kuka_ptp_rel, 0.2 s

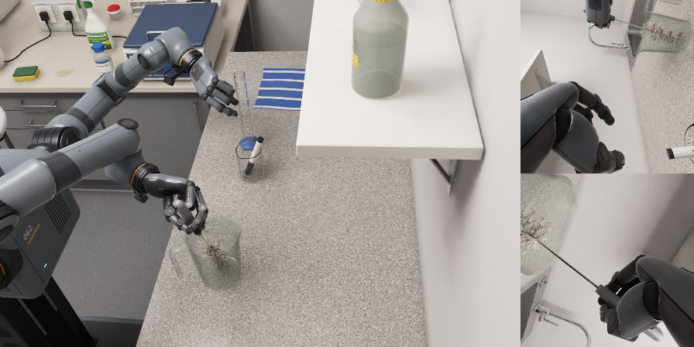R joints 145 43 -108 108 -115 99 -145, 518 -87 248, 37 -90 -23, 93 35 10, 0, tips 18 47 117, 25 61 124, 6 53 121, -14 43 56. L joints 7 80 31 123 103 -58 -49, 540 315 247, 75 0 -66, -23 94 -26, 23, tips 17 -20 124, 26 -73 125, 6 -44 75, -13 -41 66. Torso joints 549. Camera 828 -730 1059, -16 69 -70, 99 13 -10

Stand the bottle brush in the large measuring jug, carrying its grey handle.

R: GRIP(4.4)
R: SET_thumb({thumb_x -1.1, thumb_y -8.1, thumb_z 2.3})
R: SET_index({index_x 0.6, index_y 5.2, index_z 1.0})
R: SET_middle({middle_x 0.0, middle_y 6.2, middle_z 1.3})
R: SET_ring({ring_x -0.1, ring_y -1.0, ring_z 2.0})
